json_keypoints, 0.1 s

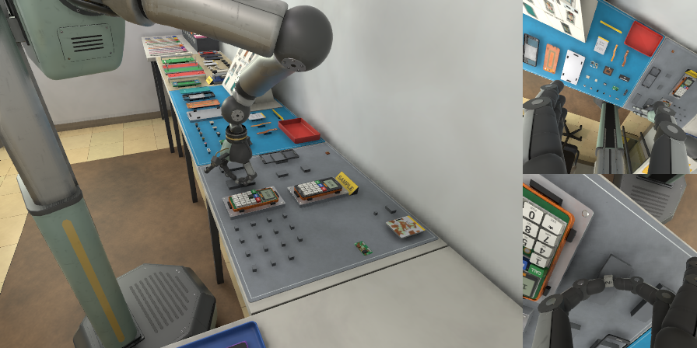R 329 -239 14, 0 3 -100, -28 96 3, 10, tips 0 -15 129, 23 103 129, 0 13 130, -23 103 129. L 595 52 429, 0 0 -100, 0 -100 0, 126, tips 0 76 145, 23 -74 147, 0 -74 147, -23 -74 147. Base. Camera -113 -866 557, 54 63 -56, 76 -65 0
{"right": {"points": [329.1, -242.8, 134.3, 332.9, -253.2, 13.8, 324.3, -224.2, 14.9], "thumb": [0.0, -15.5, 128.9], "index": [23.0, 102.6, 128.9], "middle": [0.0, 12.5, 130.3], "ring": [-23.0, 102.8, 128.9]}, "left": {"points": [595.3, 51.4, 549.4, 595.2, -21.4, 429.3, 595.1, 124.7, 429.5], "thumb": [0.0, 75.7, 144.9], "index": [23.0, -74.0, 146.6], "middle": [0.0, -74.0, 146.6], "ring": [-23.0, -74.0, 146.6]}, "base": [0.0, 0.0, 0.000]}

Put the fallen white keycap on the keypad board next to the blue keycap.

{"right": {"points": [329.2, -242.6, 134.3, 331.9, -249.3, 14.0, 325.5, -227.8, 14.8], "thumb": [0.0, -13.0, 128.9], "index": [23.0, 102.7, 128.7], "middle": [0.0, 7.9, 130.5], "ring": [-23.0, 103.4, 128.7]}, "left": {"points": [595.1, 51.5, 549.5, 595.0, -21.5, 429.4, 595.0, 124.6, 429.5]}, "base": [-0.1, 0.1, 0.000]}
